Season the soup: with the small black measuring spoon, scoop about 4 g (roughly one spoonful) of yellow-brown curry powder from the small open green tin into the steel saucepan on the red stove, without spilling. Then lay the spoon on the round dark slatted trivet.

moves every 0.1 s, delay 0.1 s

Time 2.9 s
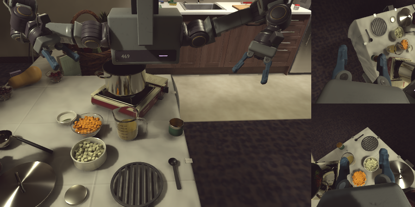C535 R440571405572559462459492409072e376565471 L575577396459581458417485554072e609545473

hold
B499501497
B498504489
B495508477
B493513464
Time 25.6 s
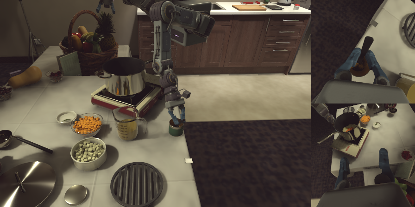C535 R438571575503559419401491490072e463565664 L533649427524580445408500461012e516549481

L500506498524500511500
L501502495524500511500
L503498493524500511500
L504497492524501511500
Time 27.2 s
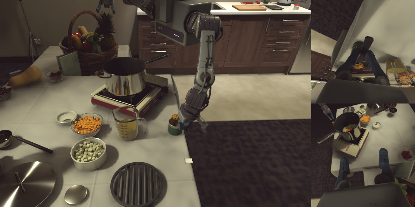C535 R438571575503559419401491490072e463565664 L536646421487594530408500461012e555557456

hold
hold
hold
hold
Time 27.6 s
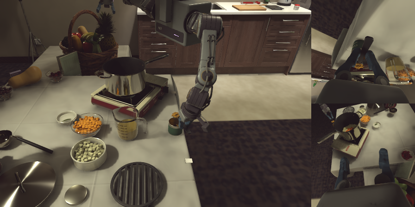C535 R438571575503559419401491490072e463565664 L536646420486594531408500461012e556557456

hold
Le503499500
hold
Le510500499
hold
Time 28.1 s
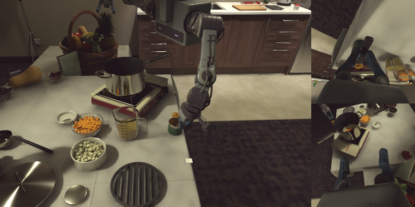C535 R438571575503559419401491490072e463565664 L536646420486594531408500461012e557557456

Le510504498
hold
Le508510497
L500497500500498499500
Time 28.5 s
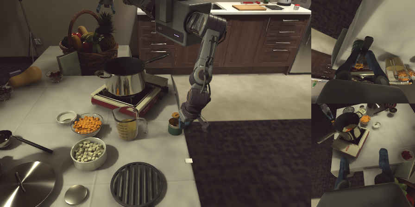C535 R438571575503559419401491490072e463565664 L536646420486594531408499461012e560558456

L499495501501494499500
L498489502501489499500
L496485504501484500500e514485504
L494479508500479500500e519478506
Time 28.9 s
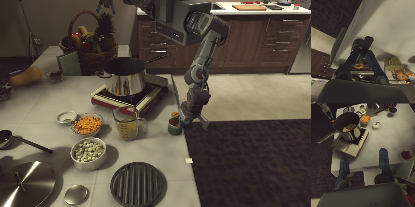C535 R438571575503559419401491490072e463565664 L535644421485594530411500455012e563558456

L491474512500476500500e525474509
L488470517500474500500e529473511
L484467521501474500500e532477512
L482465526501473500500
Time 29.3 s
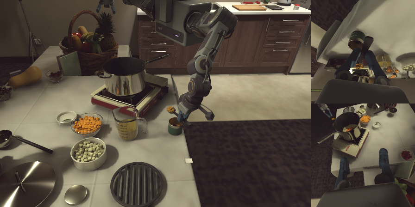C535 R438571575503559419401491490072e463565664 L533636424477594525425500434012e571550459

L479464530501473500500
L477462534501473500500e535492512
L474462537501474500500e531497511
L472462540501474500500e529515504
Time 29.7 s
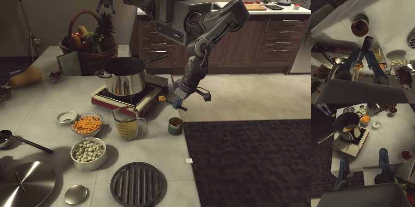C535 R438571575503559419401492490072e463565664 L526625433471594518448500415012e582546462

L471462542501474500500e522521500
L470462544500473500500e512520497
L469462545500473500500e501507497
L468464546500473500500e491490500
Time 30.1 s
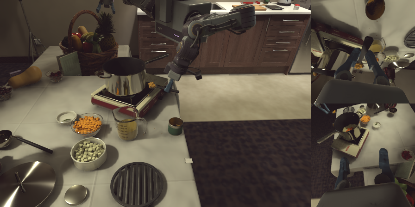C535 R438571575503559419401492490072e463565664 L517613446467594509473500404012e587551462

L467466548500473500500
L466469550501473500500
L465473551501473501500e467464509
L465476553501473501500e460466509
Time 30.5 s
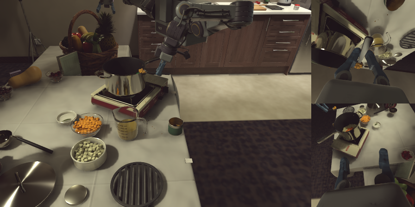C535 R438571575503559419401491490072e463565664 L507603461467594498503499400012e581542464

L464480554501473501500e454466512
L464484554501473501500
L464489553502474500500
L465493552502474500500
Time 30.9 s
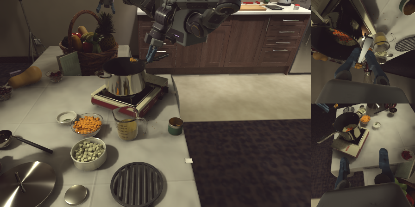C535 R438571575503559419401491490072e463565664 L497596476468594488532499405012e566531469

L466498552502474500500
L467504550501473500500
L469510549501473501500
L472514544503475501500
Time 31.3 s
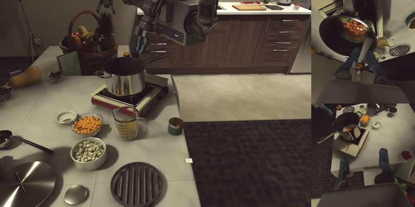C535 R438571575503559419401491490072e463565664 L487595491473594480557499418012e548522481

L477516538506479501500
L484512527512485502500
L491505516519491504500
L496499507524496505500
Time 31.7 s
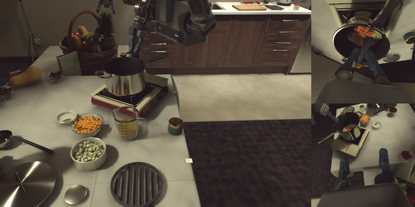C535 R437571575503559419401491490072e463565664 L480599502476595481574505432012e539523485

L498495502526499506500
L499494499526500507500
L500493498527500507500
L501494497527500507500
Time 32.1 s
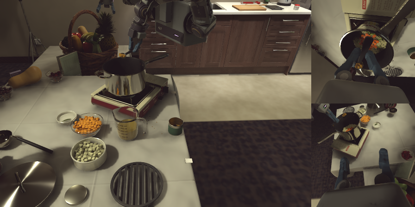C535 R438571575503559419401491490072e463565664 L480598503470595506574527438012e547530473

L501493496527500507500
L501494495527500506500
L501494494527500507500
L501494494527500507500
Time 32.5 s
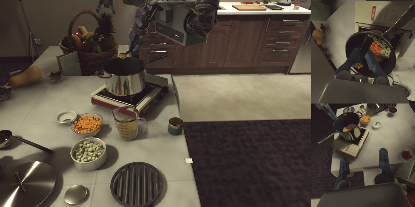C535 R438571575503559419401491490072e463565664 L480596502464588532572548449012e556539464

L502494493526500507500
L502494493526500506500
L502495492526500506500
L502495491527500507500
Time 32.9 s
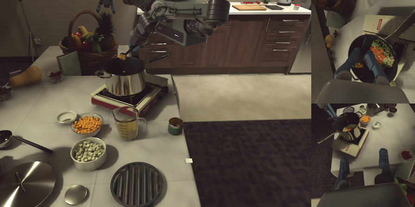C535 R438571575503559419401491490072e463565664 L480594500459573555568565465012e564549459

L502496491527500507500
L502496491527500507500
L502496491526500507500
L502496491526499507500
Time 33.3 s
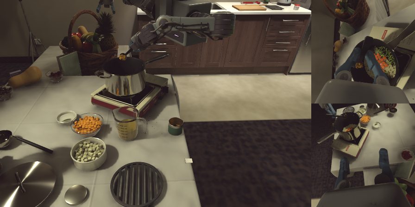C535 R438571575503559419401491490072e463565664 L481593498455552573563576485012e569558456

L503496490527499507500
L503496490527499506500
L503497490527500506500
L502497491527500507500
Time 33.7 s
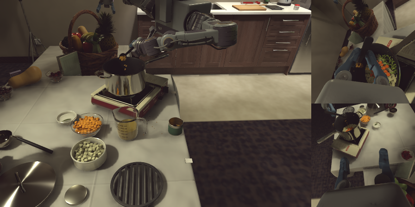C535 R438571575503559419401491490072e463565664 L482591495452526583558581508012e572566455

L502497491527500507500
L502497491525500507500
L502498492523500506500
L502498494519500505500
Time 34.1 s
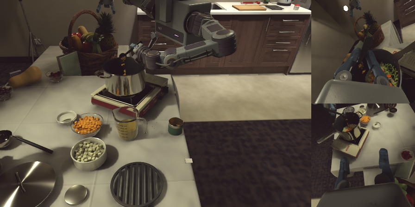C535 R438571575503559419401491490072e463565664 L482590492451500587553580530012e571574454

L502499496515500504500
L501499497510500502500
L500499499506500501500
hold
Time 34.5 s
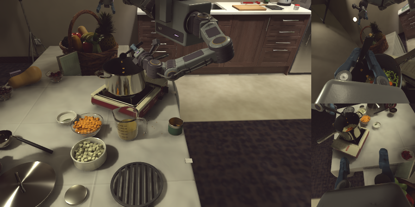C535 R438571575503559419401491490072e463565664 L483590490451485586550576542012e570579454

hold
L500500500
hold
hold
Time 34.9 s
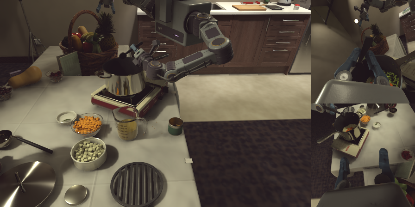C535 R438571575503559419401491490072e463565664 L483590490451483586550575543012e570579454

B500501500
B503505500
B509515500
B517528500
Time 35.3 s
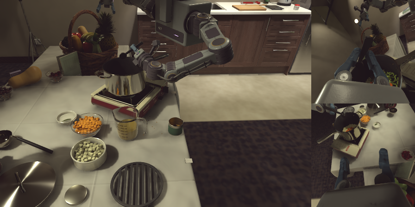C535 R438571574503559419401492490072e463565661 L483590489451483586550575543012e570579452

B523540500
B528548501
B530553501
B531554500
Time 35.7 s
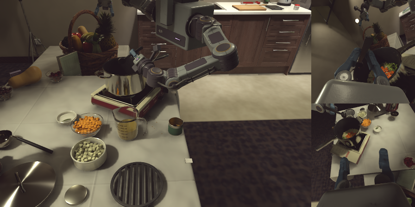C535 R438571554503559419401492490072e464565639 L484590469451483586550575543012e571579430

B530551500
B526544500
B520535500
B513523500
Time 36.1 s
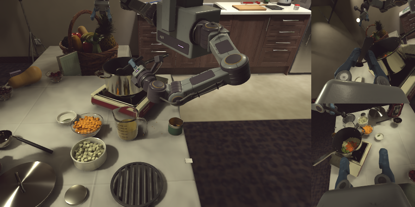C535 R439571530503559419401491490072e465565617 L485590445451483586550575543012e572579408

B506510501
hold
hold
hold
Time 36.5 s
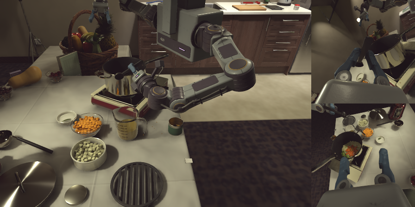C535 R440571525503559419401491490072e465565614 L485590440451483586550575543012e572579405

hold
hold
hold
L500503497497499499500
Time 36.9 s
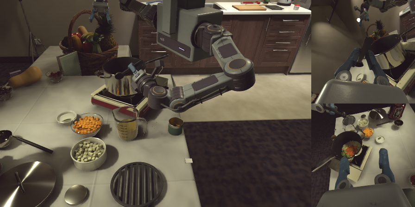C535 R440571525503559419401491490072e465565614 L485590441451483585550575543012e572579405

L500508493494499498500
L501514487489498497500
L501520481484497495500
L502524475480496493500
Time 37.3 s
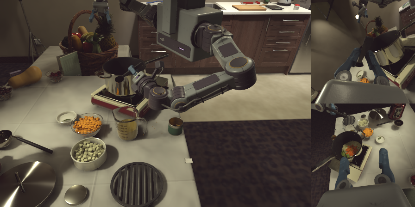C535 R440571525503559419401491490072e465565614 L485593437449492586551578537012e573577405

L502527471477495492500
L503529468475495491500
L503531466475495491500
L503531464474495491500
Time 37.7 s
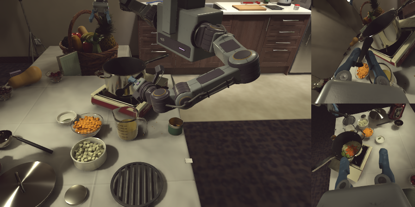C535 R440571525503559419401491490072e465565614 L486602428445517582556581521012e574570405

L503531463474495490500
L503531462474495490500
L504531461474496489500
L504531461475496489500
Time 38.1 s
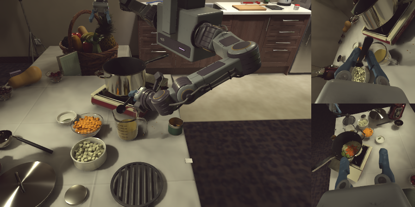C535 R440571525503559419401491490072e465565614 L487612417444543571563578502012e572564405

L504531461475495489500
L504531461475495489500
L504531461474495489500
L503531461474495489500
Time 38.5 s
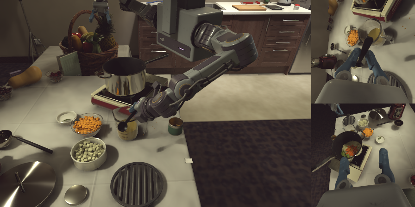C535 R440571525503559419401491490072e465565614 L488621405447565554571569487012e567559406

L503530462475495489500
L503530463475495488500
L504530464475495488500
L504530465475496488500
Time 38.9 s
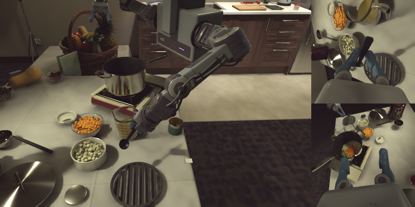C535 R440571525503559419401491490072e465565614 L489630393453582532579555474012e560555407

L504529466475496488500
L503528467476496487500
L503528469476495487500
L503527472476495487500
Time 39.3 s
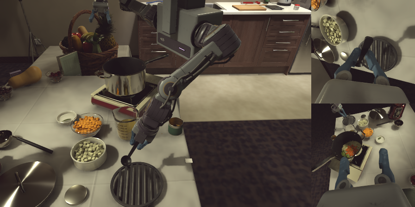C535 R440571525503559419401491490072e465565614 L490639383464593508587536465012e552555409

L503527474476495487500
L503526477476496487500
L502526479477496487500
L502526482479497488500
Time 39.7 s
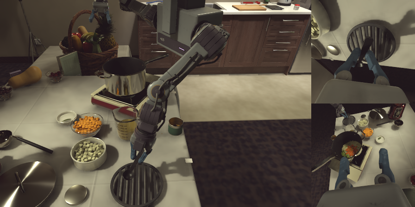C535 R440571525503559419401491490072e465565614 L491647375478596483592515463012e543556411

L501527485482497490500
L501529490487498493500
L500529494
L499526497
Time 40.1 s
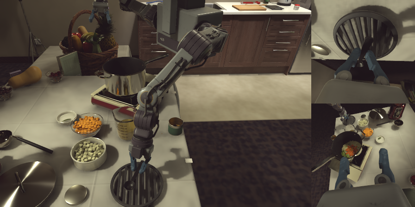C535 R440571525503559419401491490072e465565614 L492655370487594467593500464012e535562413

L499521500
L499514501
hold
hold
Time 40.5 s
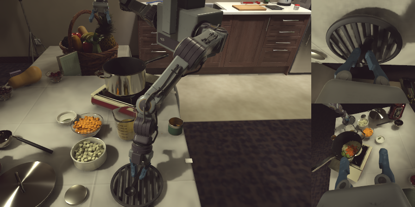C535 R440571525503559419401491490072e465565614 L492660370487593466593500464012e533566414

hold
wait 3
L500500500500500500514
hold
hold
